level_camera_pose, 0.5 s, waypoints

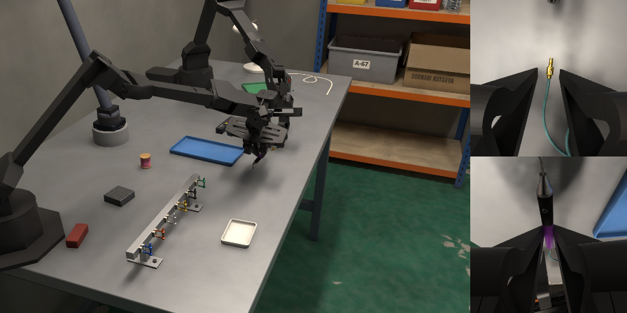R 78 583 1107, 19 86 48, -92 -2 40, 9. L 122 607 1210, 3 93 -37, -91 17 37, 21. Camera 622, 1 47 88, 100 -2 0
R519646527519586548408498540009 L531652552503593463409517537021

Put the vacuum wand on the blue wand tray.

R513639529537587534434499575000 L530637562502593463409517538022
